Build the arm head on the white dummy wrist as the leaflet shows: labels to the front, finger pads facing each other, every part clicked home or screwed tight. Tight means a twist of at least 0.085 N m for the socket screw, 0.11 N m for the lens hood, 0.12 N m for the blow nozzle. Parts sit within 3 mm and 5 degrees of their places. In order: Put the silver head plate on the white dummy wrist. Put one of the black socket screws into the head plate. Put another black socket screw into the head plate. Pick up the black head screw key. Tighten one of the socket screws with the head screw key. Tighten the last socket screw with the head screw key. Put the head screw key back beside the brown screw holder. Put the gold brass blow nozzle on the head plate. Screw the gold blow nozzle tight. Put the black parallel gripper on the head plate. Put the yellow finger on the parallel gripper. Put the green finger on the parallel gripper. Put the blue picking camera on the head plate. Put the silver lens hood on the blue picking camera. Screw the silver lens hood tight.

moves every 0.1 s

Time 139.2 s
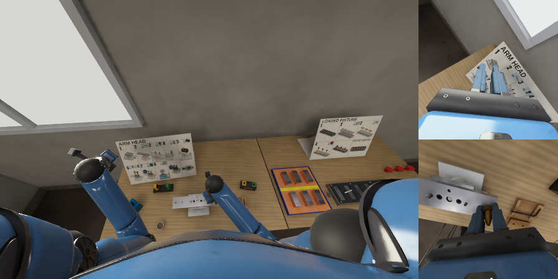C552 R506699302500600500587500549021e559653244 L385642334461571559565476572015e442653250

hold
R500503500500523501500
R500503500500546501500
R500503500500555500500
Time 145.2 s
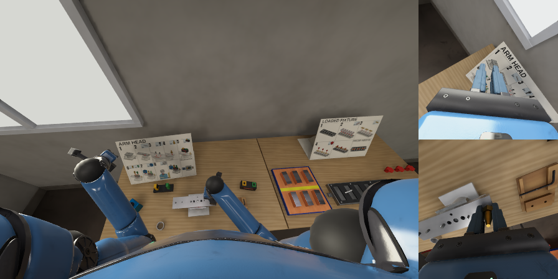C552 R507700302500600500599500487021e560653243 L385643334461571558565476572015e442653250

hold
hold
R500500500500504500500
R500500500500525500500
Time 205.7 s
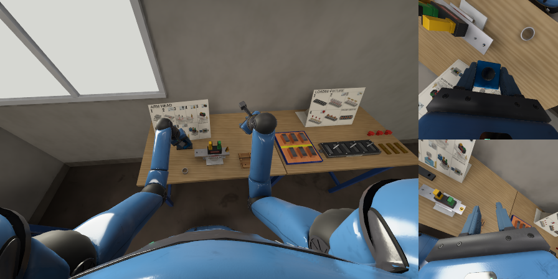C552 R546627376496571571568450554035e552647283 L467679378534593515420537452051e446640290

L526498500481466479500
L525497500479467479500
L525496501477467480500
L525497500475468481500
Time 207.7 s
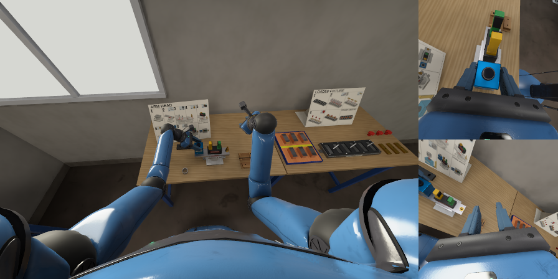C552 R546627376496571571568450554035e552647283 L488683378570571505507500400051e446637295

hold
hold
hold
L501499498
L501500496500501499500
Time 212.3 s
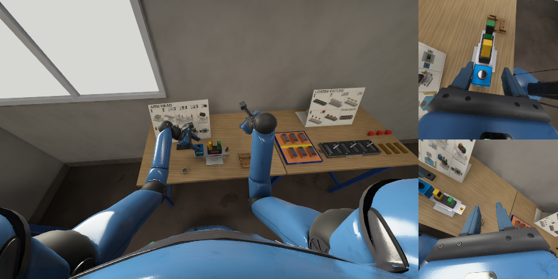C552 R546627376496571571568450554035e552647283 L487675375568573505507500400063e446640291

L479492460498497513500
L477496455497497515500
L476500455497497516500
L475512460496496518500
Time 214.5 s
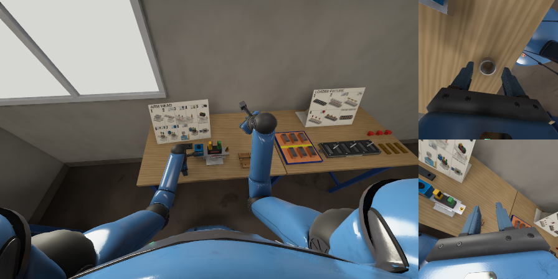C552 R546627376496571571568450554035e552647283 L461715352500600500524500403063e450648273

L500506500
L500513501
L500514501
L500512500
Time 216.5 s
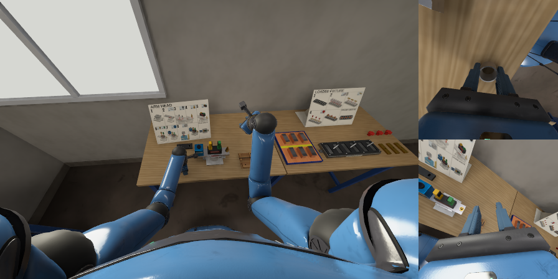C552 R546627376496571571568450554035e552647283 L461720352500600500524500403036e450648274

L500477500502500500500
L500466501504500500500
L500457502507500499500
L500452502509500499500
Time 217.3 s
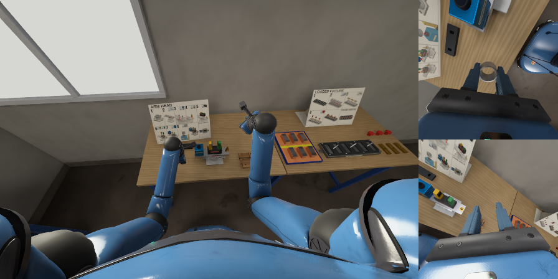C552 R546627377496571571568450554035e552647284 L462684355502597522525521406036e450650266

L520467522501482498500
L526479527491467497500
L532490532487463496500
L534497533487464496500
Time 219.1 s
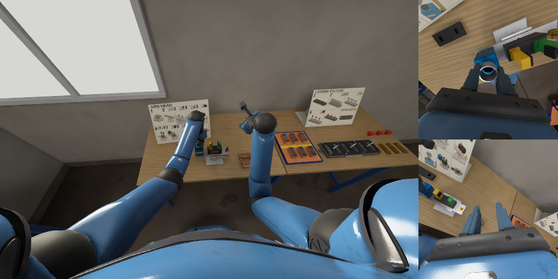C552 R546627376496571571568450554035e552647284 L485679377500600500588500453036e463630301

L500502500501500500500
hold
L500501500
L500503500
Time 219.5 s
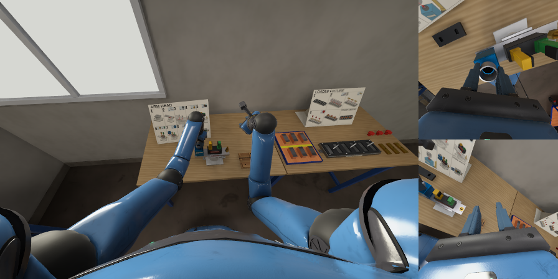C552 R546627376496571571568450554035e552647283 L485680377500600501588500453036e463630301

L499505500
L499506500
L500506500
L500504500
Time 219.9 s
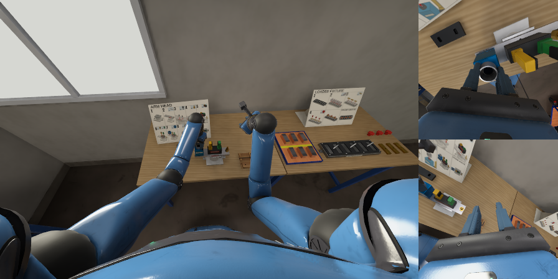C552 R546627376496571571568450554035e552647284 L485683378500600500588500453036e463631301

hold
hold
hold
L500502500500523500500
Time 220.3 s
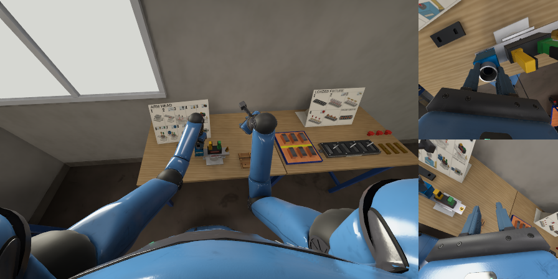C552 R546627377496571571568450554035e552647284 L485683378500600500586500449036e463631301

L501502500500547500500
L501502500500555500500
L501502500500556500500
L500502500500556500500
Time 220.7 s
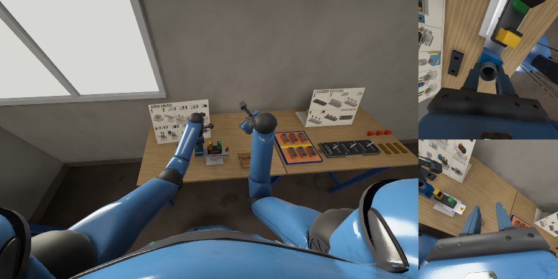C552 R546627377496571571568450554035e552647284 L485683378500600500522500402036e463631301

L500502500500556500500
L500502500500556500500
L500502500500556500500
L500502500500556500500
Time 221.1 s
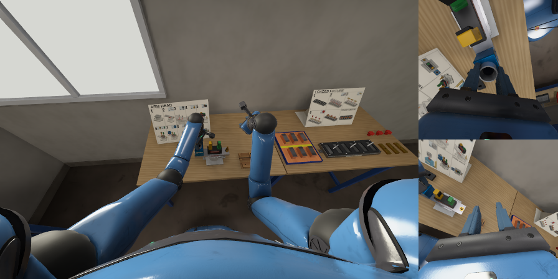C552 R546627377496571571568450554035e552647284 L485683377500600500442500419036e463631301

L500502500500556500500
L500502500500556500500
L500502500500556500500
L500502500500556500500
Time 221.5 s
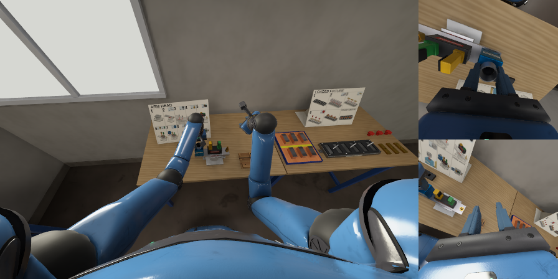C552 R546627377496571571568450554035e552647284 L485683377500600499401500489036e463631301

L500502500500556500500
L500502500500556500500
L500502500500556500500
L500502500500556500500
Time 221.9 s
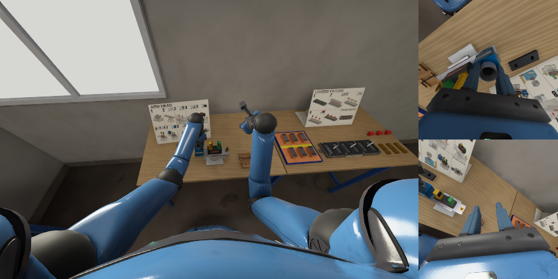C552 R546627377496571571568450554035e552647284 L485683377500600500425500566036e463631301

L500502501500556500500
L500502501500556500500
L500502501500556500500
L500502501500556500500
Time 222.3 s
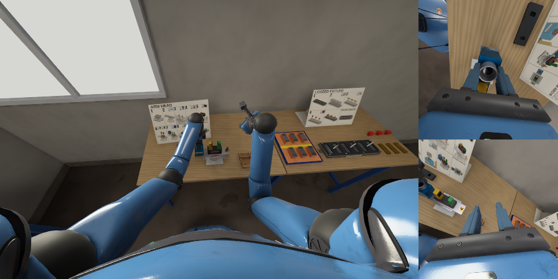C552 R546627377496571571568450554035e552647284 L485683378499600500499500600036e463630301

L500502501500556500500
L500502501500556500500
L501502500500556500500
L501502500500557500500
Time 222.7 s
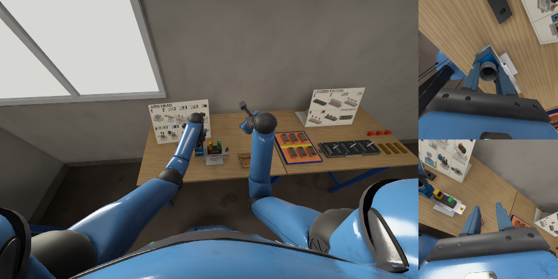C552 R546627377496571571568450554035e552647284 L485683378499600500574500567036e463631301

L501502500500556500500
L501502500500556500500
L501502500500552500510
L500502500500533500500
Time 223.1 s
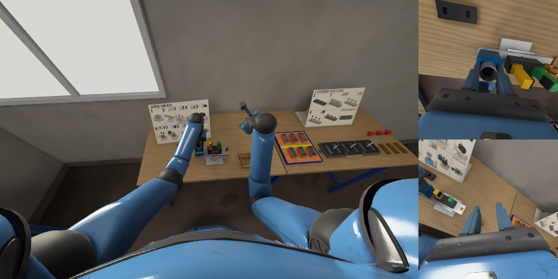C552 R546627377496571571568450554035e552647284 L485683378500600500600500497036e463631301

hold
hold
hold
hold
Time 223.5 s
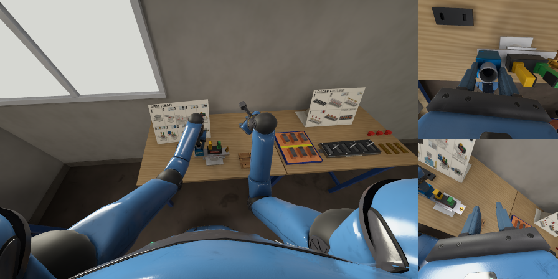C552 R546627376496571571568450554035e552647283 L485684377500600500600500492046e463631301

L500499500500497500500
L500499500500477500500
L500499500500455500500
L500500499500445500500
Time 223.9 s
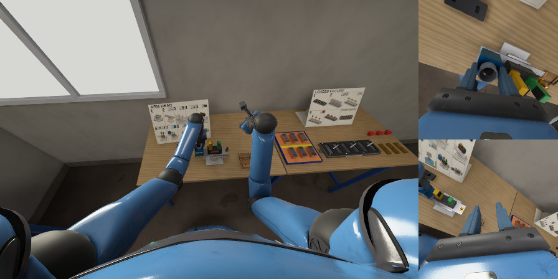C552 R546627376496571571568450554035e552647284 L485683378500600500593500537046e463631301

L500500499500444500500
L500500500500444501500
L500499500500444501500
L500499499500443500500
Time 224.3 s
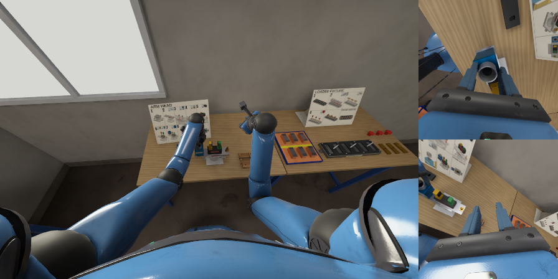C552 R546627376496571571568450554035e552647283 L485683377499600500534501594046e463630301

L499500499500443500500
L499500499500444500500
L500500499500444500500
L500500499500443500500
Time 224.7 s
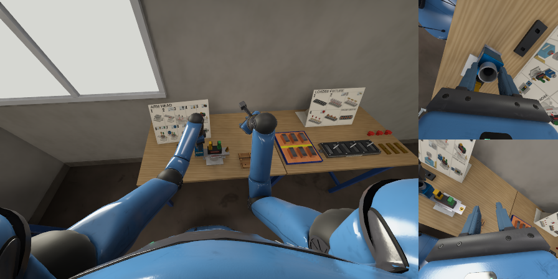C552 R546627376496571571568450554035e552647283 L485683377499600499451500587046e463630301

L501500499500443500500
L501500500500444500500
L501499500500444500500
L500499500500444500500
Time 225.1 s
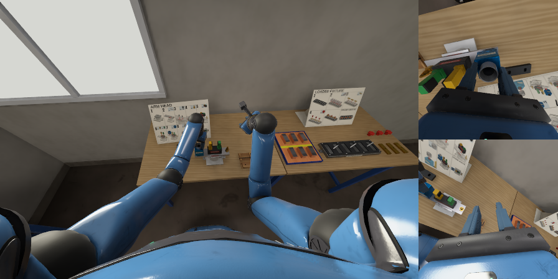C552 R546627376496571571568450554035e552647283 L485683377500600499402500520046e463630301

L500500499500444500500
L500500500500443500500
L501500500500443500500
L501499500500444500500
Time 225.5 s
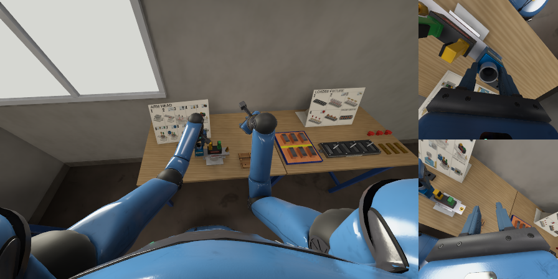C552 R546627376496571571568450554035e552647283 L485683377500600499415500447046e463630301

L501500500500444500500
L500500500500444500500
L500500500500447500476
L500499500500467500500
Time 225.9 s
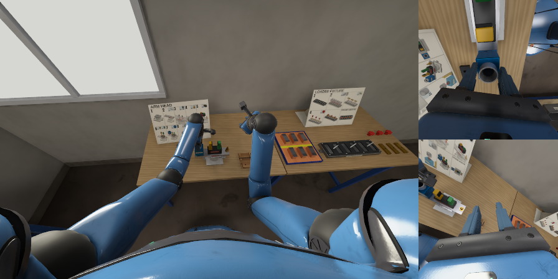C552 R546627376496571571568450554035e552647283 L485684377501600500488500401046e463631301

L500499500500489500500
hold
hold
hold
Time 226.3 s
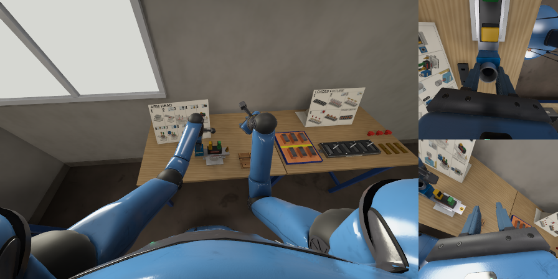C552 R546627376496571571568450554035e552647284 L485683377501600499492500400036e463631301

L500500500501504500500
L500500500501524500500
L500500500500545500500
L500500500500554500500
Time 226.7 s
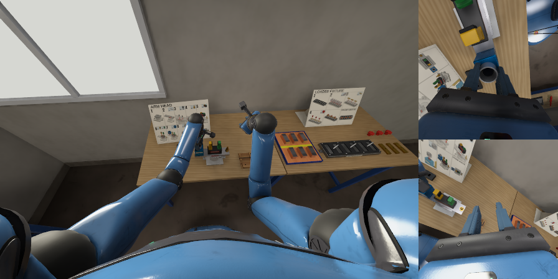C552 R546627376496571571568450554035e552647284 L485683377501600499448500414036e463631301

L500500500500556500500
L500500500500556500500
L500500500500556500500
L500500501500557500500
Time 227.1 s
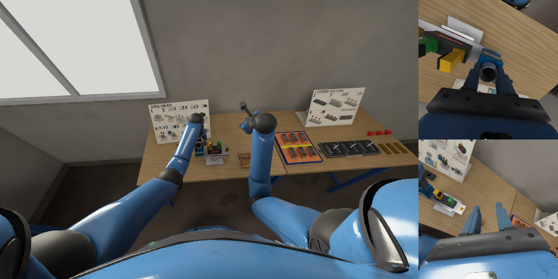C552 R546627376496571571568450554035e552647284 L485683377500600499404500472036e463631301

L500500501500557500500
L500500501500557500500
L500500501500556500500
L500500501500556500500
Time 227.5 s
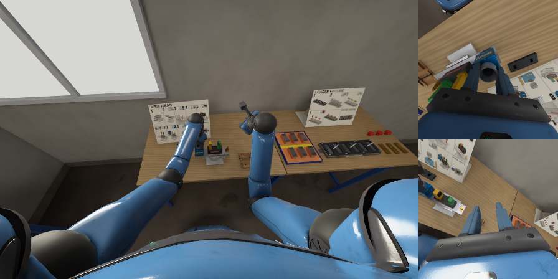C552 R546627376496571571568450554035e552647284 L485683377499600499416500554036e463631301

L500500501500557500500
L500500501500557500500
L501500501500556500500
L501500501499556500500
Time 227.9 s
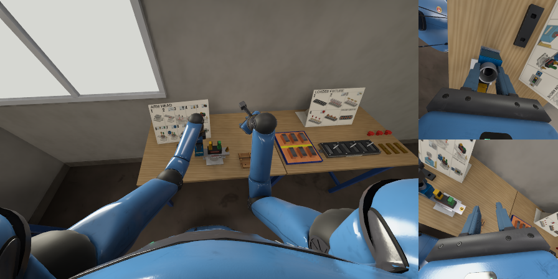C552 R546627376496571571568450554035e552647284 L485683377499600500496500600036e463631301

L501500501499557500500
L501500501500557500500
L501500500500557500500
L501500500499556500500
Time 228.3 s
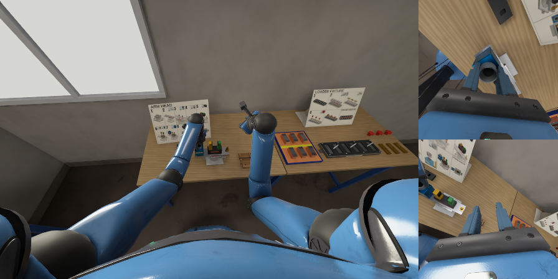C552 R546627376496571571568450554035e552647283 L485684377499600500574500568036e463631301

L501500500499556500500
L501500500500557500500
L501500500500553500500
L501500500499533500500
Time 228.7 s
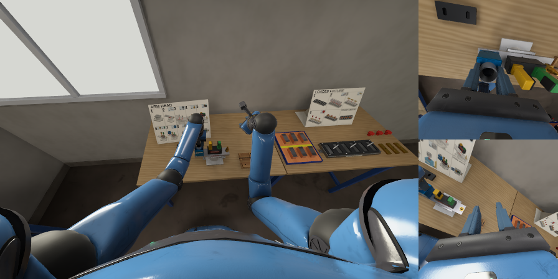C552 R546627376496571571568450554035e552647284 L485684378500600501600500496036e463631301

hold
hold
L500500500500500500500
hold
L500500500500500500510
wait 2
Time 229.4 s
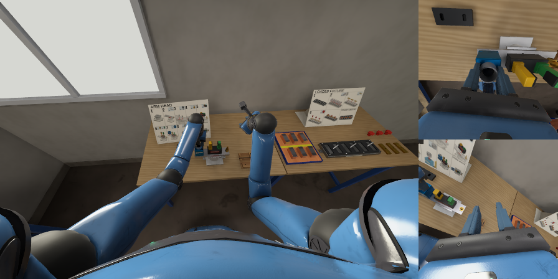C552 R546627376496571571568450554035e552647284 L485684378500600500600500492036e463631301

hold
hold
hold
L500499500500496500500
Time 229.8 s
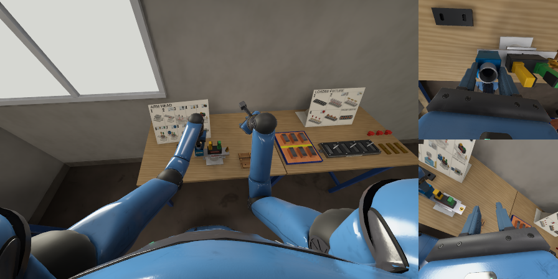C552 R546627376496571571568450554035e552647283 L485684378500600500600500492046e463631301

L500499499500475500500
L500500499500453500500
L499500499500443500500
L499499500500442501500
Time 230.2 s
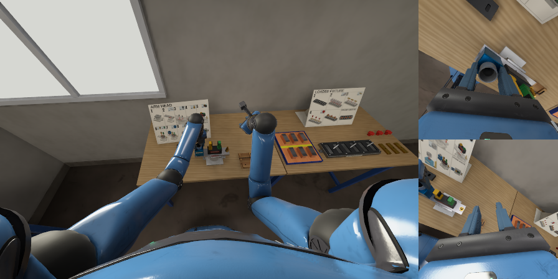C552 R546627376496571571568450554035e552647283 L485684377500600500582500558046e463631301

L500500500500442501500
L500500499500441500500
L500500499500441500500
L500500499500441500500
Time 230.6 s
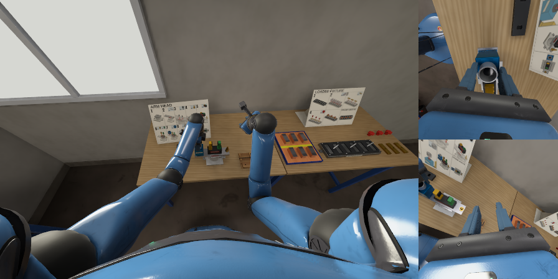C552 R546627376496571571568450554035e552647283 L485684377499600499518501598046e463630301

L500499499500441500500
L500499499500442500500
L500500500500442500500
L500500499500441500500
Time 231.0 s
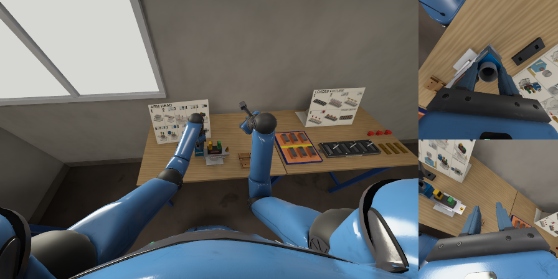C552 R546627376496571571568450554035e552647283 L485684377500600499427500568046e463630301

L501500499500441500500
L501500500500441500500
L501499500500441500500
L500499500500442500500
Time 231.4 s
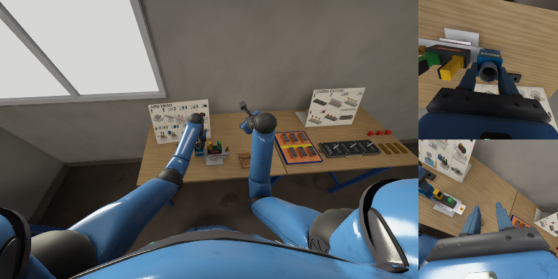C552 R546627376496571571568450554035e552647283 L485683377500600499401500486046e463631301

L500500500500442500500
L500500500500441500500
L501500500500441500500
L501499500500445500477
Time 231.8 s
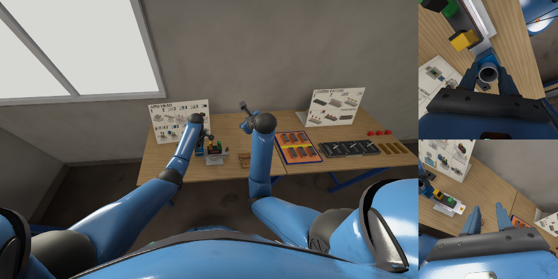C552 R546627376496571571568450554035e552647283 L485684377501600499448500414046e463631301

L500499500500466500500
L500499500500488500500
hold
L500500500500505500500
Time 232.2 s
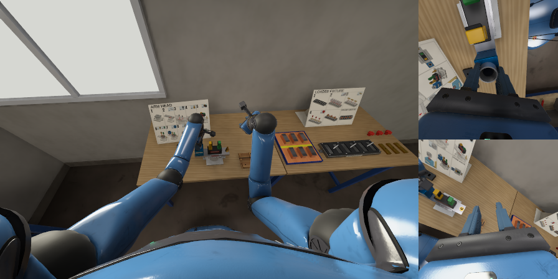C552 R546627376496571571568450554035e552647284 L485684377501600499467500406036e463631301

L500500500500525500500
L500500500500547500500
L500500500500557500500
L500500500500558500500
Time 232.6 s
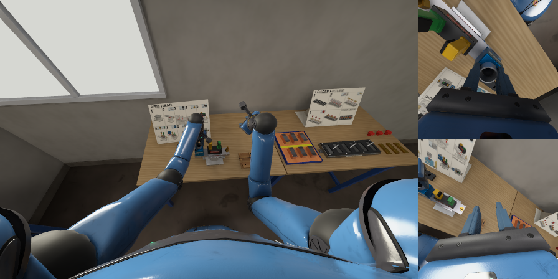C552 R546627376496571571568450554035e552647284 L485684377500600499414500449036e463631301

L500500500500559500500
L500500500500559499500
L500500501500559499500
L500500501500559500500
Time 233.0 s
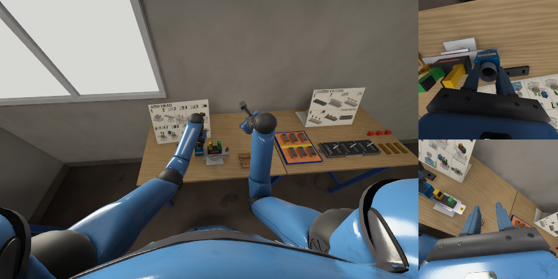C552 R546627376496571571568450554035e552647284 L485684377500600499403500525036e463631301

L500500501500558500500
L500500501500558500500
L500500501500559500500
L500500501499559500500
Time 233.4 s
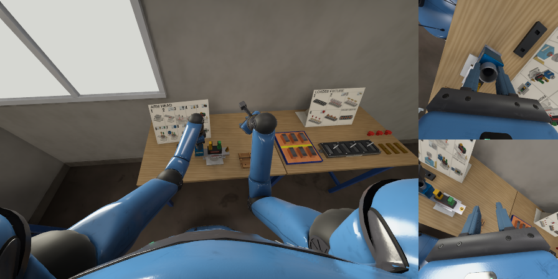C552 R546627376496571571568450554035e552647284 L485684377499600500469500595036e463631301

L501500501499559500500
L501500501500559500500
L501500501500558500500
L501500500499558500500
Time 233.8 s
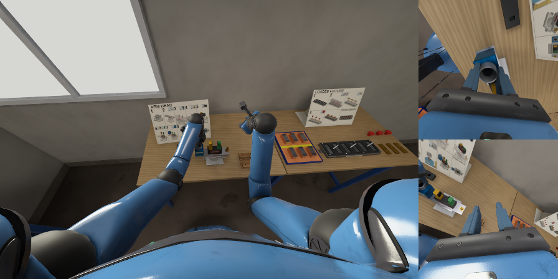C552 R546627376496571571568450554035e552647284 L485684377499600500554500584036e463631301

L501500500499559500500
L501500500499559500500
L501500500500559500500
L501500500500555500510
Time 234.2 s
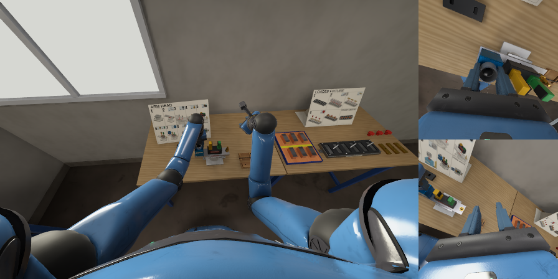C552 R546627376496571571568450554035e552647284 L485684378500600501598500522036e463631301

L501500500500534500500
L500500500500512500500
hold
L500500500500495500500
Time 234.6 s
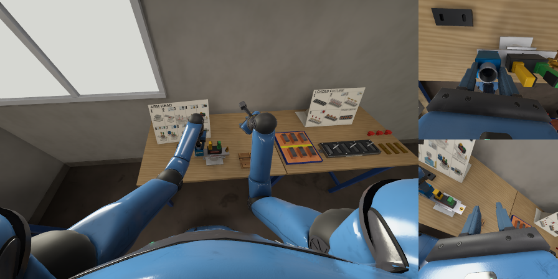C552 R546627376496571571568450554035e552647283 L485684378500600500600500492046e463631301

L500500500500475500500
L499499499500453500500
L499499499500443500500
L499500499500442500500
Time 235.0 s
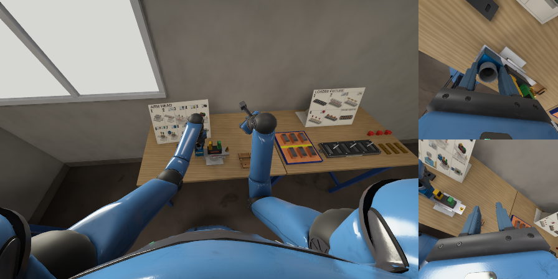C552 R546627376496571571568450554035e552647283 L485684377500600500588500548046e463631301

L500500500500441500500
L500500500500441500500
L500499499500442500500
L500499499500441500500
